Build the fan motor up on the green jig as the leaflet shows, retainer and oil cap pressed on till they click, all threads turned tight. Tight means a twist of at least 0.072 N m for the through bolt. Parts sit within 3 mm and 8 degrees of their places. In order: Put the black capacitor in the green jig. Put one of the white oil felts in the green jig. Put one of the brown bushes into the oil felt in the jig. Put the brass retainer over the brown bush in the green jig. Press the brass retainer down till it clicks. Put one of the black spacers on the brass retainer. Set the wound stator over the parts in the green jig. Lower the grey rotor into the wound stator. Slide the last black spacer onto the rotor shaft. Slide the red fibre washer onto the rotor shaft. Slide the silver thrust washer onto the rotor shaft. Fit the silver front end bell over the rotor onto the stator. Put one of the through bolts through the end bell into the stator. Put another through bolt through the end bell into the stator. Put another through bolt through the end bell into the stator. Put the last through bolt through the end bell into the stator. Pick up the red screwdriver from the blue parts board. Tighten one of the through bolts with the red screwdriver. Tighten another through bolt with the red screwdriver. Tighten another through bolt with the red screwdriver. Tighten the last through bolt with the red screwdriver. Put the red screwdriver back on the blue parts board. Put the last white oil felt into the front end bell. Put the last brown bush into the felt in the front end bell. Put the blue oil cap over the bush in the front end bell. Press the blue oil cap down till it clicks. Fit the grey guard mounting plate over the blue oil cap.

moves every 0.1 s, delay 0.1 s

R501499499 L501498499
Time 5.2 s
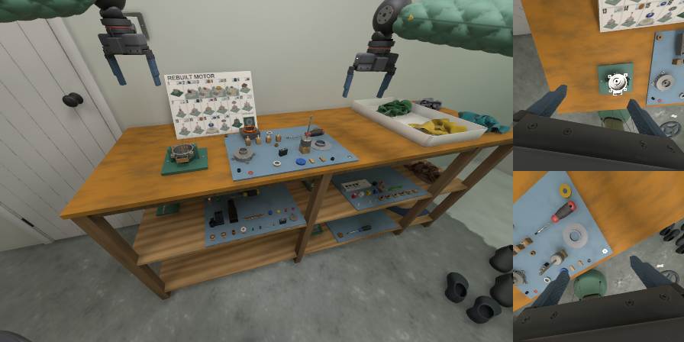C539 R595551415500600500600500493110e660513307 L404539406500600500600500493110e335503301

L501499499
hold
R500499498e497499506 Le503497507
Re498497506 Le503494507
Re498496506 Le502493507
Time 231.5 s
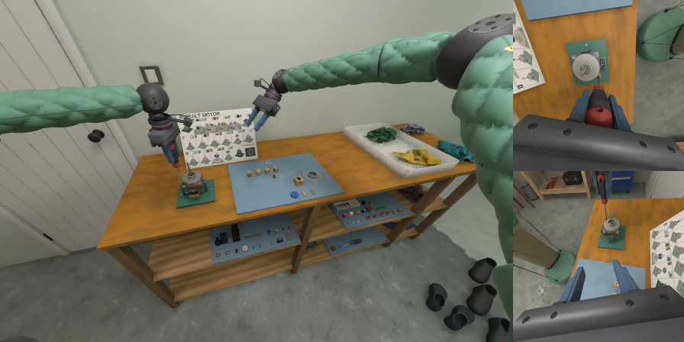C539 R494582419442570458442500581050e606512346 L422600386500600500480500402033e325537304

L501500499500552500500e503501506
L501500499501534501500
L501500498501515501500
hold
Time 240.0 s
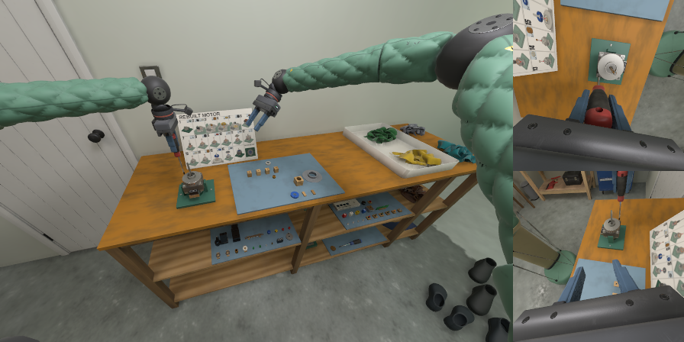C539 R494582418442570458442500581050e606512346 L418598401500600500525500403033e330534310

L500498499500443500500
L501498499500444500500e505496506
L501498498500443500500
L501498498500444500500e505495506
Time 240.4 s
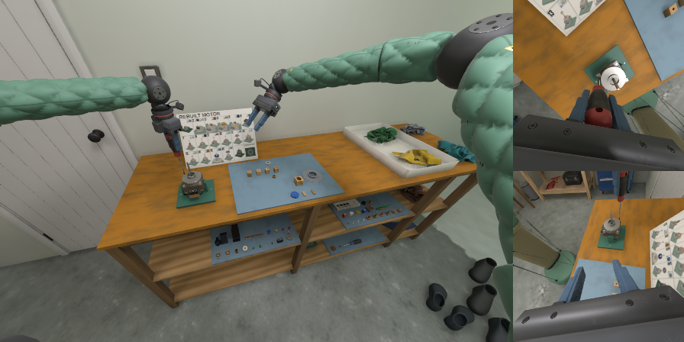C539 R494582418442570458442500581050e606512346 L418598402500600500588500452033e330532310

L501498498500444500500
L501497499500443500500e505495506
L501498498500443500500
L501498499501443500500e506495506
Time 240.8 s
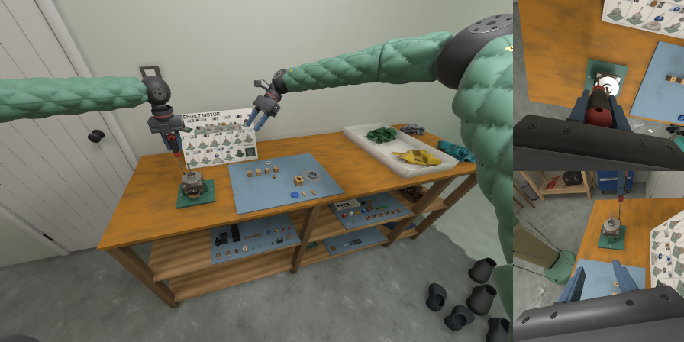C539 R494582418442570458442500581050e606512346 L417598401500600500595500531033e330531309

L501498498501443500500
L502498498500446500500e506495507
L502501498500463500500
L501504499500487500500
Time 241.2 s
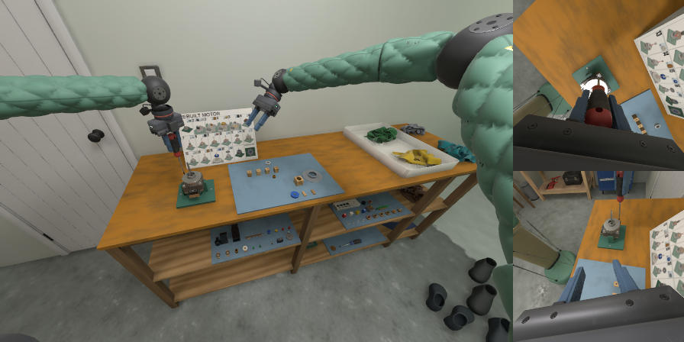C539 R494582418442570458442500581050e606512346 L418598401500600500546500589033e331529309

L500504499500517500500
L500501499500541500500e503507507
L501500499500555500500
L501500499500557501500e504504508
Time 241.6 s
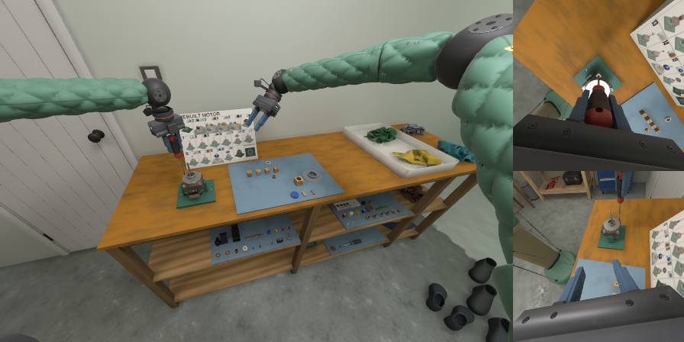C539 R494582418442570458442500581050e606512346 L417599401500600500572500570033e330530309

L501500499500558501500
L501500499500558500500e504503507
L501500499500557500500
L501500499500557500500
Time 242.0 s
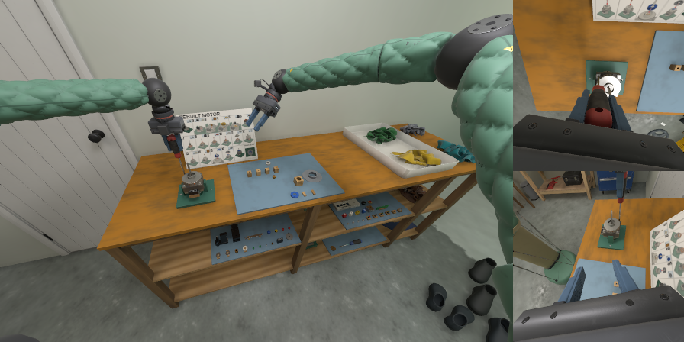C539 R494582418442570458442500581050e606512346 L418599402500600500600500495033e330531310

L501500499500557501500e503506507
L501500499500558500500
L501500499500558500500e504503507
L501500499500557500500
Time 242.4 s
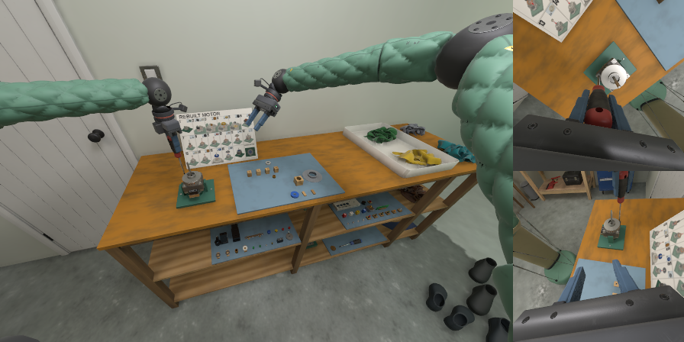C539 R494582418442570458442500581050e606512346 L418599402500600500565500424033e330533310

L501500498501558500500e503504506
L501500498501557500500
L501500499500558500500
L501500499500558501500e504506508
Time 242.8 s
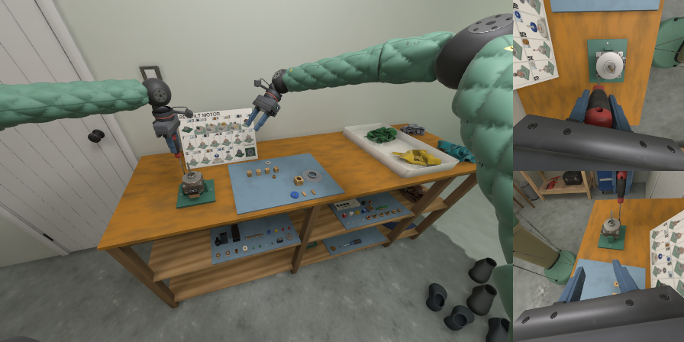C539 R494582418442570458442500581050e606512346 L418599402500600500490500400033e330534310

L501500499500559500500
L501500498501557500500e503505506
L501500498501557500500
L501500498500557500500e504504507
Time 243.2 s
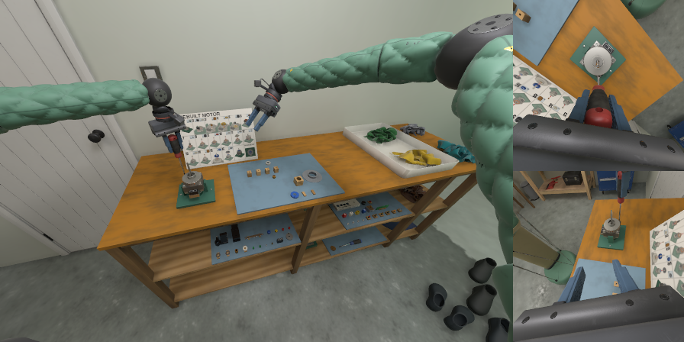C539 R494582418442570458442500581050e606513346 L418599402500600500421500439033e330537310

L501500499500558500500
L501500499500559500500e504504507
L501500498500557500500
L501500498501540500500
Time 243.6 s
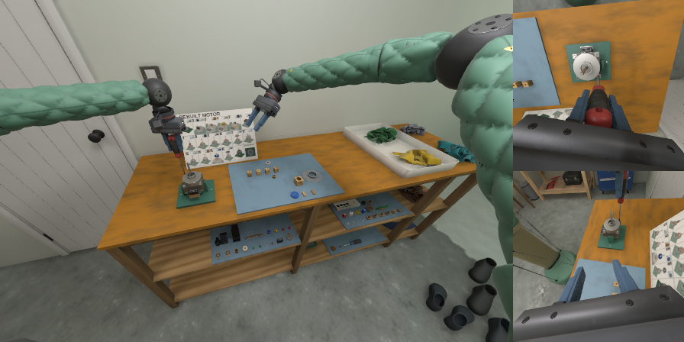C539 R494582418442570458442500581050e606513346 L418599402500600500401500516033e329538311

L501500498501518500500e504502506
L501500499500504500500
hold
hold
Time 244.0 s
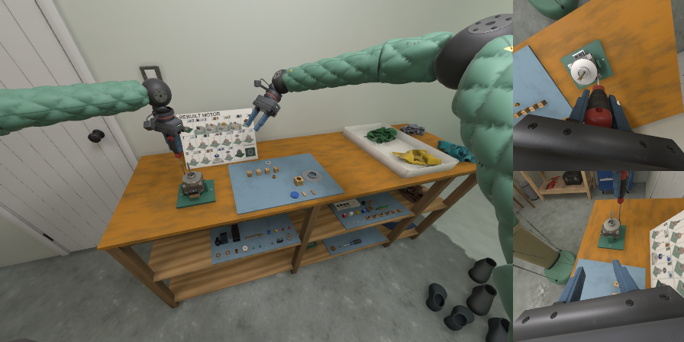C539 R494582418442570458442500581050e606512346 L418599402500600500409500541033e329538311

L501496499
L501493498500496500500
L501493498500477500500
L501495499501457500500e505496506
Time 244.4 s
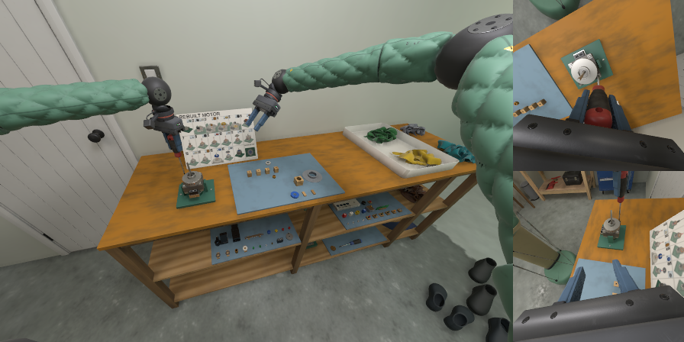C539 R494582418442570458442500581050e606512346 L418598401500600500407500536033e329538310

L501497499501446500500e505496506
L501497499500443500500
L501498499500443500500e505498507
L501498499500443500500
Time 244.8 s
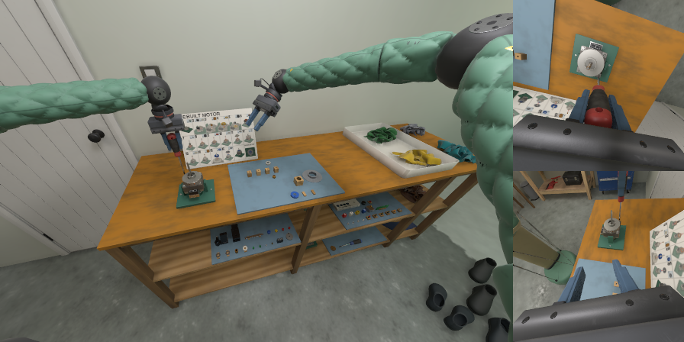C539 R494582418442570458442500581050e606512346 L418598402500600500407500462033e329537310

L501498499500442500500e505495506
L501498498500444500500
L501497499500443500500e505496506
L501498499500442500500
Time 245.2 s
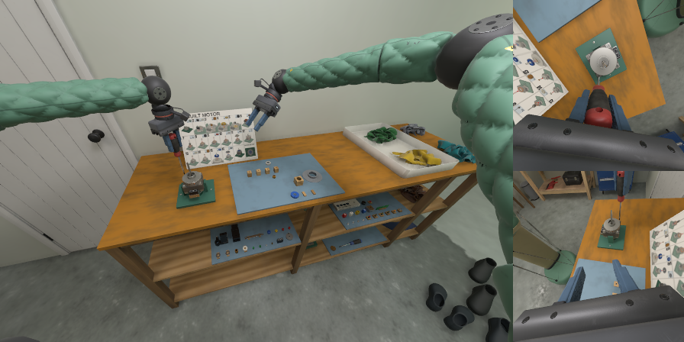C539 R494582418442570458442500581050e606512346 L418598401500600500465500406033e330535310

L500498499500443500500e505496506
L500498498500444500500
L501498498500444500500e505496506
L501498498500442500500
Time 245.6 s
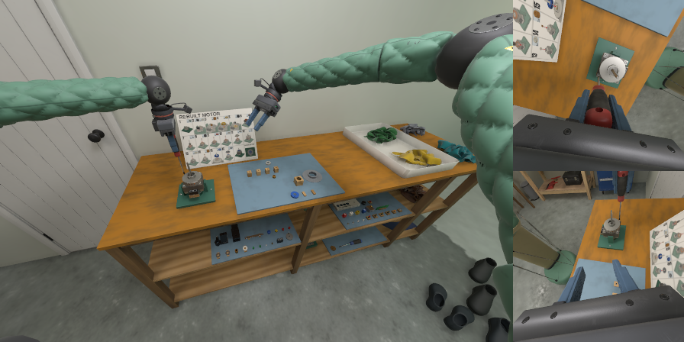C539 R494582418442570458442500581050e606512346 L418598401500600500544500410033e330533310

L501498499500443500500e505495506
L501498499500444500500
L501497499500443500500e505495506
L501498498500442500500
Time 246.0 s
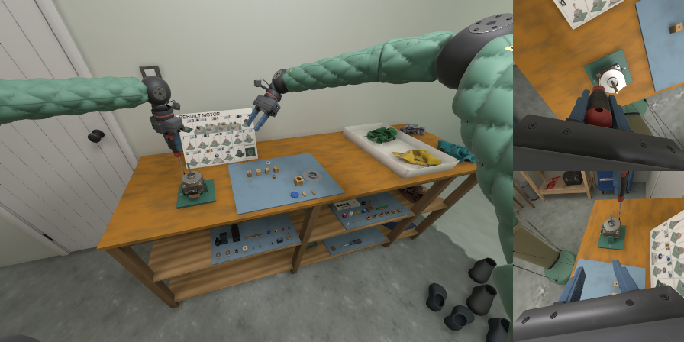C539 R494582418442570458442500581050e606512346 L418598402500600500596500471033e330532310

L501498498501444500500e505497506
L501498498501443500500
L501497498500444500500e506494506
L501498498500442499500
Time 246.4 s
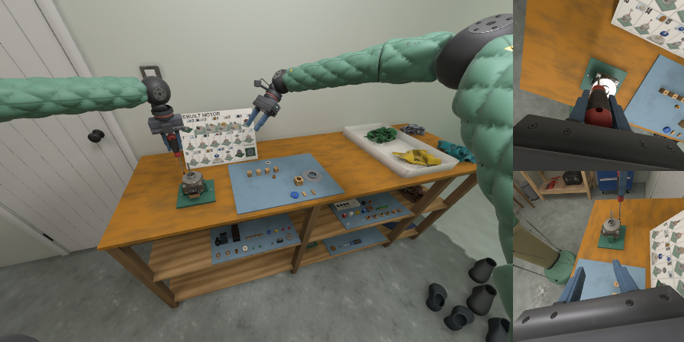C539 R494582418442570458442500581050e606512346 L417598401500600500587500549033e330530309

L502498499500444500500e506495507
L501502499500463500500
L501504499500487500500
L501505498500517500500
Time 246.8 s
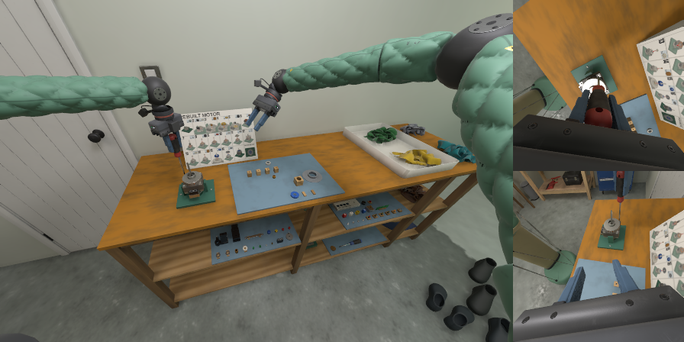C539 R494582418442570458442500581050e606512346 L418599401500600500541500591033e331528309

L501501499500541501500e504504508
L501500499500554500500
L500500499500558500500e504504507
L501500499500558500500
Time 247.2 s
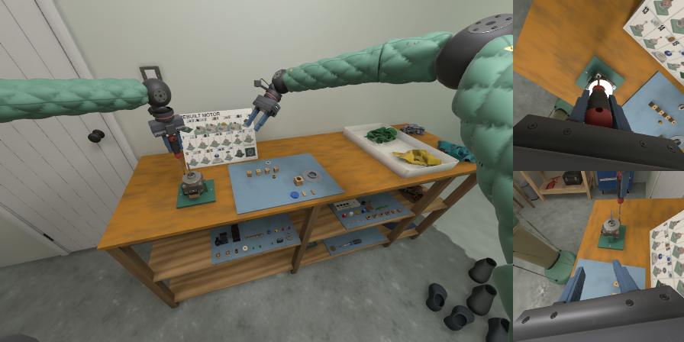C539 R494582418442570458442500581050e606512346 L418599402500600500584500555033e331530310

L501500499500559501500e504505508
L501500499500559501500
L501500499500557500500e503505507
L501500499500558500500
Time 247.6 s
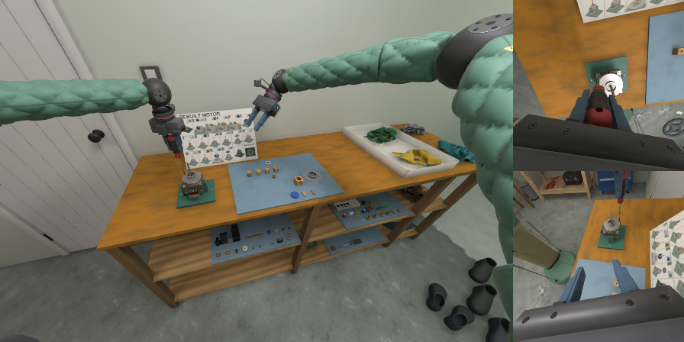C539 R494582418442570458442500581050e606512346 L418599402500600500597500475033e330532310

L501500498501557500500e504505507
L501500498501557500500
L501500499500558500500e504504507
L501500499500559501500
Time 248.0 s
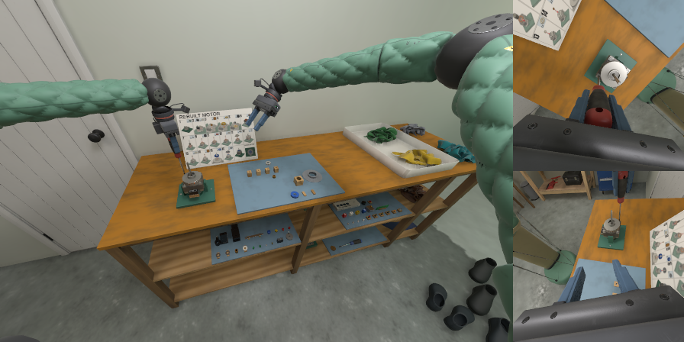C539 R494582418442570458442500581050e606512346 L418599402500600501549500413033e330533310

L501500499500558501500e504505508
L501500499500558500500
L501500499500558500500e503506507
L501500498501558500500e503505506
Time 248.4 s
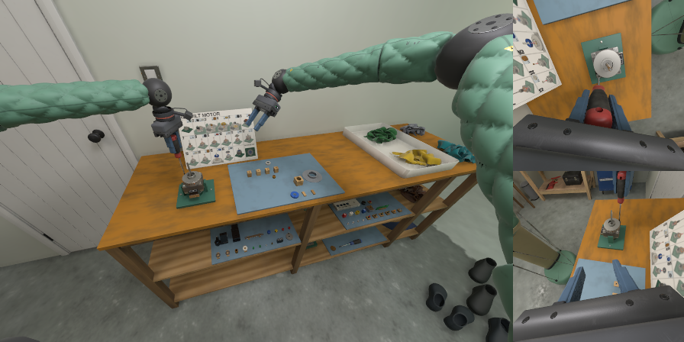C539 R494582418442570458442500581050e606512346 L418599402500600500469500405033e330535310

L501500498501557500500
L501500498500557500500e504505507
L501500499500557500500
L501500499500558500500e504504507
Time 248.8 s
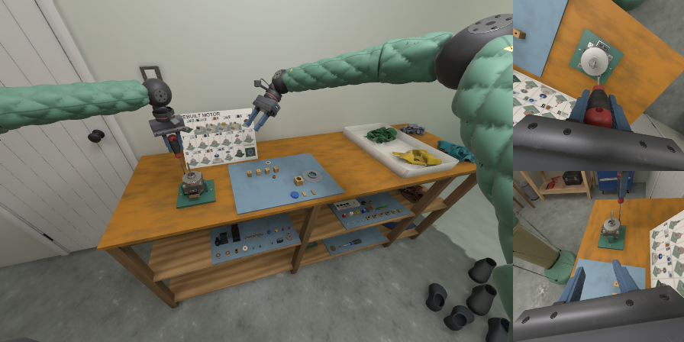C539 R494582418442570458442500581050e606512346 L418599402500600500410500456033e330537310

L501500498500559500500
L501500498501557500500e503505506
L500500498501539500500
L500500499500518500500
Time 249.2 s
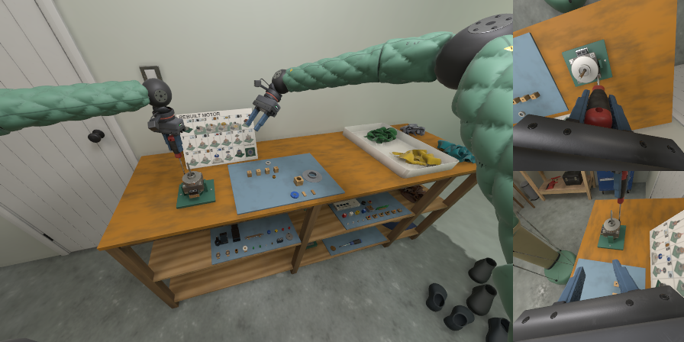C539 R494582418442570458442500581050e606513346 L418600401500600500406500533033e329538311

L501500499
hold
hold
L501497498
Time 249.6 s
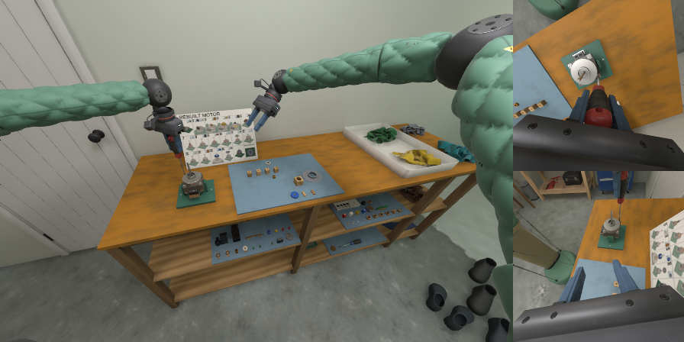C539 R494582418442570458442500581050e606513346 L418600402500600500408500540033e329538311

L501494498500499500500
L501493499500482500500e505496506
L501494499500460500500e505495506
L501496499500446500500e505496506
L501497499500443500500e505499507
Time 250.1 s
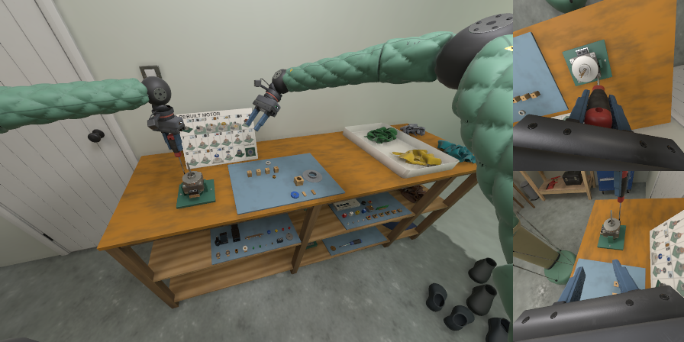C539 R494582418442570458442500581050e606512345 L418598401500600500401500515033e330537310

L501498499500443500500
L501498499500442500500e505496506
L500499499500443500500
L501497499500444500500e505496506
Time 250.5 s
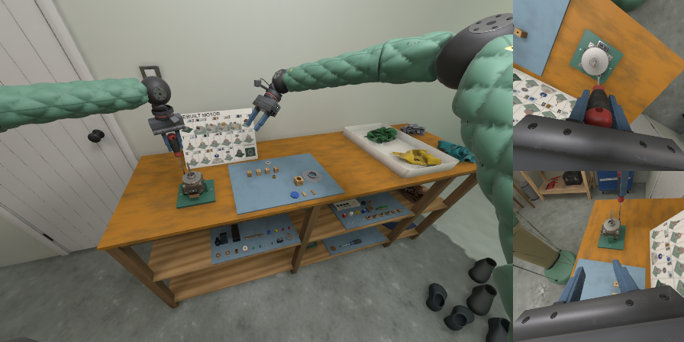C539 R494582418442570458442500581050e606512346 L418598402500600500422500438033e330536310

L501498498500442500500
L501497498500442501500e505497507
L500498499500444501500e505495506
L501498499500443500500
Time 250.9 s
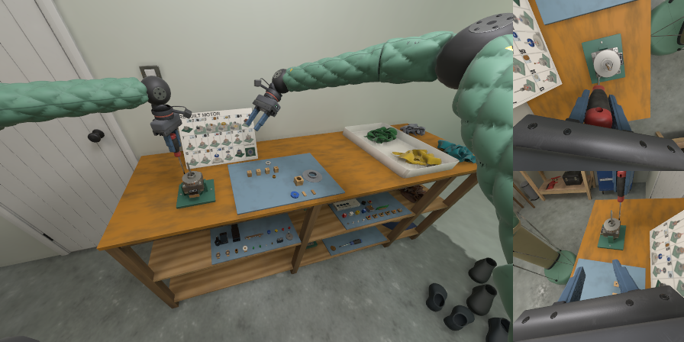C539 R494582418442570458442500581050e606512346 L418598401500600500490500400033e330534310

L501498499500443500500e505497506
L500498498500443500500
L501498498500443500500e505496506
L501498498501443500500
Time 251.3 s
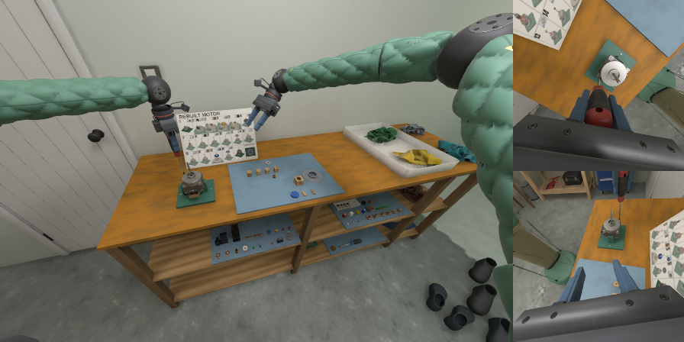C539 R494582418442570458442500581050e606512345 L418598402500600500566500425033e330532310

L501497499501443500500e505495506
L501498498500443500500
L501498498500443499500e506496507
L501498498500442499500
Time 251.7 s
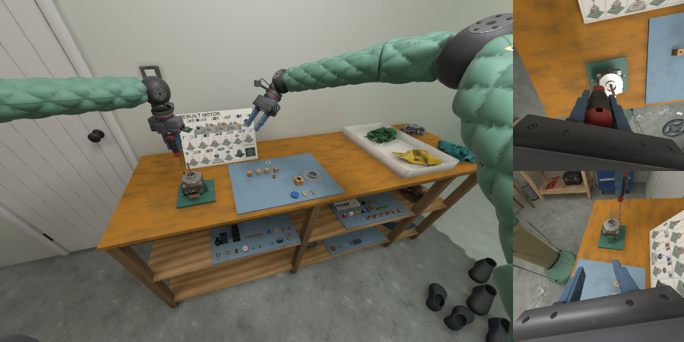C539 R494582418442570458442500581050e606512346 L417598401500600500600500496033e330531309

L501497499500442500500e506494506
L501498498500443500500
L502498499500445500500e506495507
L502501499500459500500
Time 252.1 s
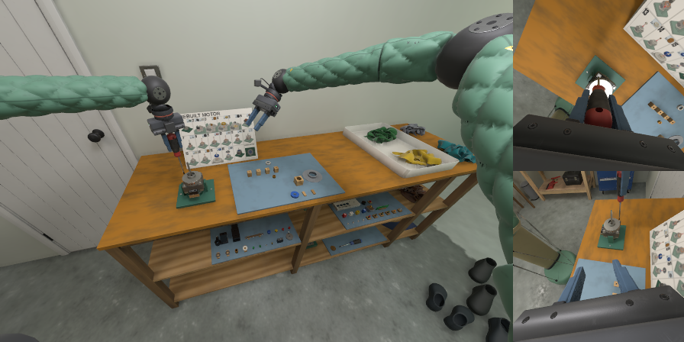C539 R494582418442570458442500581050e606512346 L418598401500600500571500571033e331528309

L501504499
L501505498501512500500
L500501498501537500500e504504507
L500500499500552501500
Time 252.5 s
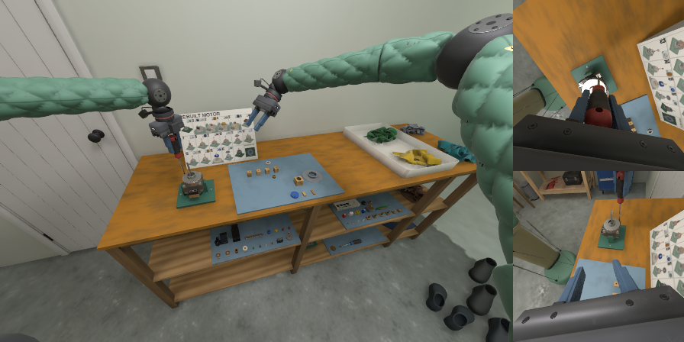C539 R494582418442570458442500581050e606512346 L418599401500600500548500588033e331529309

L501500499500558501500e505505509
L501500499500559501500
L501500499500559501500e504505508
L500500499500557500500
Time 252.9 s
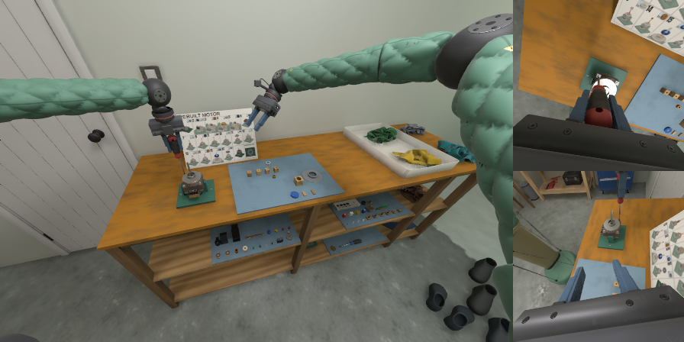C539 R494582418442570458442500581050e606512346 L418599401500600500596500529033e330530310

L501500499500557500500e504505508
L501500499500558500500
L501500499500558501500e504504508
L501500499500558500500
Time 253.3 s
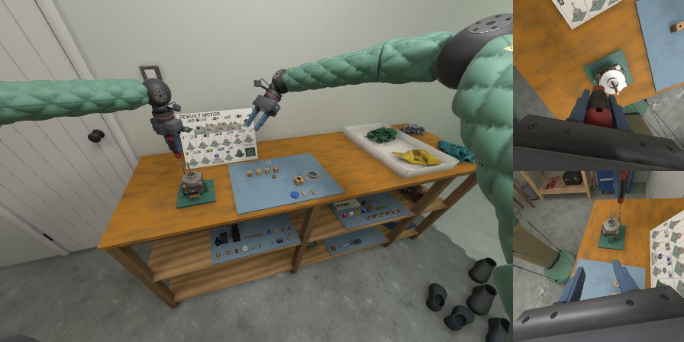C539 R494582418442570458442500581050e606512346 L418600402500600500587500451033e330532310

L501500499500559500500e504504507
L501500499501558500500
L501500498501558500500e504505507
L501500498500558500500
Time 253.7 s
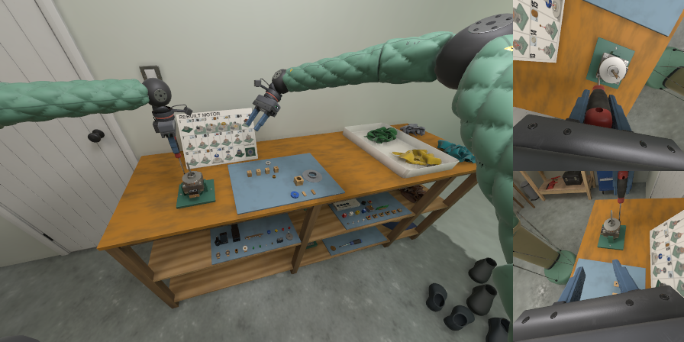C539 R494582418442570458442500581050e606512346 L418599402500600500524500403033e330533310

L501500499500558500500e504503507
L501500499500558500500
L501500498500558501500
L501500498501558500500e503505506
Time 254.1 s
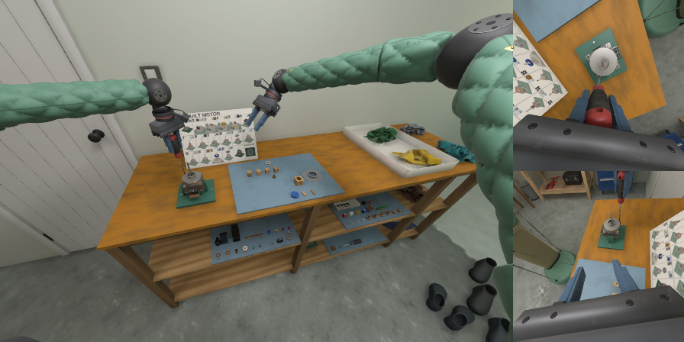C539 R494582418442570458442500581050e606512346 L418599402500600500446500416033e330535310

L501500498500558500500
L501500498500558500500
L501500498500557501500e504506508
L501500498500558500500
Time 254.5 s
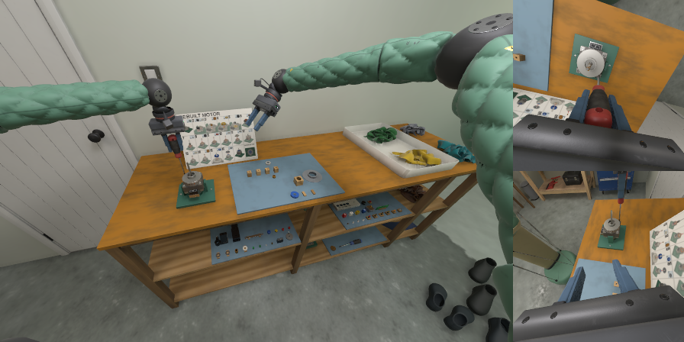C539 R494582418442570458442500581050e606512346 L418599402500600500402500482033e329537310

L501500498500543500500e504501506
L501500498500523500500
L501500499
hold
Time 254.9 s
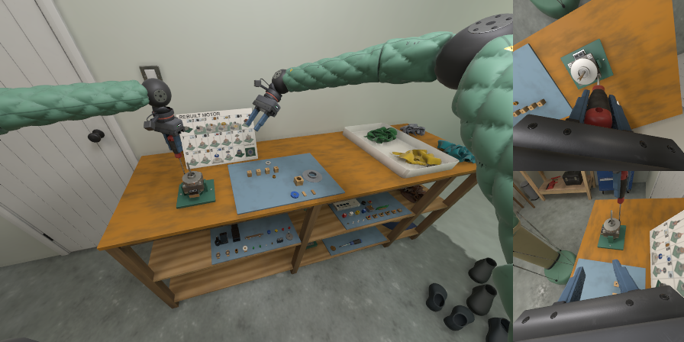C539 R494582418442570458442500581050e606512346 L418599401500600500408500540033e329537310

hold
L501498498
L501494498
L501493498500486500500
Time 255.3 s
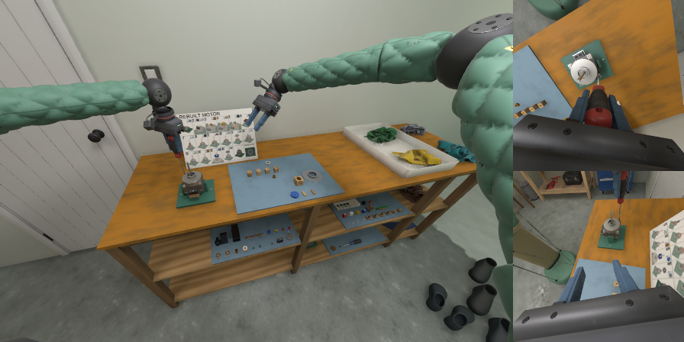C539 R494582418442570458442500581050e606512346 L418599402500600500409500541033e329537310

L501494499500464500500
L501497499500449500500e505498507
L501498499500443500500
L501497499500442500500e506495507
